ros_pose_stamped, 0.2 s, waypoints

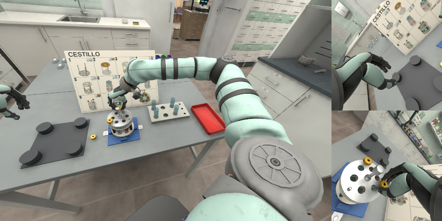R 541 -139 115, 0 -1 -100, 57 82 -1, 15, tips 13 26 104, 20 54 105, 5 54 105. L 587 134 202, 0 0 -100, -94 34 0, 29, tips 12 -19 104, 20 -61 105, 5 -61 105. Base. Camera 141 -53 496, 52 -47 -71, -60 -79 9
right_pose: {position: {x: 0.5408, y: -0.1389, z: 0.1154}, orientation: {x: 0.298, y: 0.954, z: -0.004, w: 0.002}}
right_gripper: {position: 0.0154}
right_thumb: {thumb_x: 0.0133, thumb_y: 0.0259, thumb_z: 0.1036}
right_index: {index_x: 0.0200, index_y: 0.0538, index_z: 0.1053}
right_middle: {middle_x: 0.0052, middle_y: 0.0540, middle_z: 0.1046}
left_pose: {position: {x: 0.5871, y: 0.1336, z: 0.2024}, orientation: {x: -0.576, y: 0.817, z: 0.002, w: 0.001}}
left_gripper: {position: 0.0294}
left_thumb: {thumb_x: 0.0121, thumb_y: -0.0186, thumb_z: 0.1043}
left_index: {index_x: 0.0198, index_y: -0.0607, index_z: 0.1055}
left_middle: {middle_x: 0.0050, middle_y: -0.0606, middle_z: 0.1053}
base: {forward: 0.0000, left: 0.0000, turn_left: 0.000}

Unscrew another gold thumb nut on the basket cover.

right_pose: {position: {x: 0.5418, y: -0.1385, z: 0.1156}, orientation: {x: 0.080, y: 0.997, z: -0.002, w: -0.002}}
right_gripper: {position: 0.0009}
right_thumb: {thumb_x: 0.0130, thumb_y: 0.0332, thumb_z: 0.1017}
right_index: {index_x: 0.0190, index_y: 0.0481, index_z: 0.1041}
right_middle: {middle_x: 0.0052, middle_y: 0.0508, middle_z: 0.1036}
left_pose: {position: {x: 0.5873, y: 0.1339, z: 0.2023}, orientation: {x: -0.576, y: 0.817, z: 0.002, w: 0.000}}
left_gripper: {position: 0.0296}
left_thumb: {thumb_x: 0.0122, thumb_y: -0.0183, thumb_z: 0.1044}
left_index: {index_x: 0.0196, index_y: -0.0612, index_z: 0.1055}
left_middle: {middle_x: 0.0049, middle_y: -0.0598, middle_z: 0.1053}
base: {forward: -0.0001, left: 0.0000, turn_left: 0.000}
